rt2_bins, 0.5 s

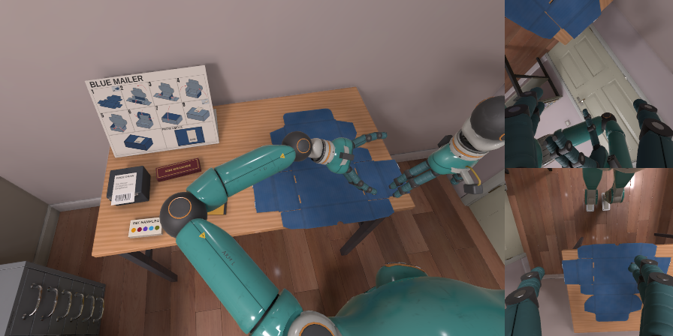R 348 -132 291, 0 0 -100, 0 100 0, 126, tips 0 -75 146, 12 74 147, -12 74 147. L 440 -51 264, -10 -91 -40, 76 -33 56, 126, tips 0 75 145, 12 -74 147, -12 -74 147. Base. Camera 103 294 880, 52 -3 -85, -14 -99 -5

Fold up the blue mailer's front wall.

0 128 128 128 128 128 128 0 128 128 128 128 128 128 128 128 128 163 125 114 99 213 221 0 128 128 128 128 128 128 128 128 128 128 128 128
